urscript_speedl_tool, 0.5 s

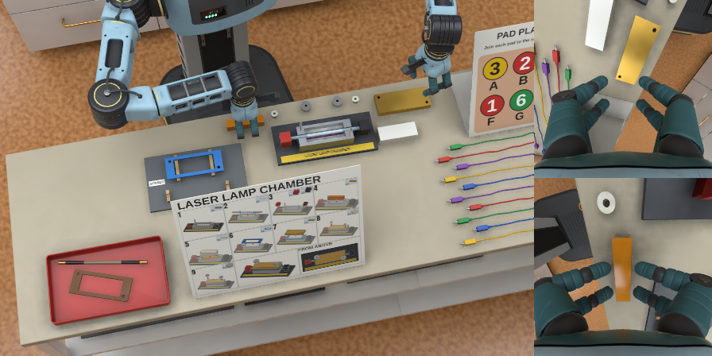R -78 1807 913, 1 100 0, 16 0 -99, 25, tips 19 -21 109, 19 21 109, -19 21 109, -19 -21 109. L 374 1688 966, 0 100 0, -48 0 88, 39, tips 19 28 131, 19 -28 131, -19 -28 131, -19 28 131. Base. Camera 2625, -1 92 39, 100 1 0

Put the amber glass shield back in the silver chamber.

speedl(in_tool([-0.001, -0.001, 0.005, 0.00, 0.00, 0.00]), a=5) # right
rq_move(202) # right
set_thumb([0.000, 0.006, -0.001]) # right
set_index([0.000, -0.005, -0.001]) # right
set_middle([0.000, -0.005, 0.000]) # right
set_ring([0.000, 0.005, 0.000]) # right
speedl(in_tool([0.000, 0.000, 0.000, 0.00, 0.00, 0.00]), a=5) # left
rq_move(164) # left
set_thumb([0.000, 0.000, 0.000]) # left
set_index([0.000, 0.000, 0.000]) # left
set_middle([0.000, 0.000, 0.000]) # left
set_ring([0.000, 0.000, 0.000]) # left
set_base([0.000, 0.000, 0.000])
